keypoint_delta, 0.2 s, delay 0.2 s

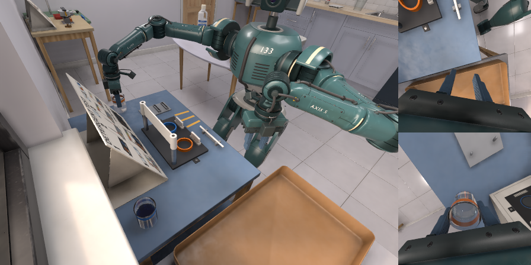R -352 545 802, 0 100 0, 38 0 -93, 59. L 205 437 438, -1 100 0, 99 1 13, 40. Base. Camera 599, 4 67 74, 100 -7 0

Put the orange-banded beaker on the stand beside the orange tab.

R502481501504500490497500508 B500500500
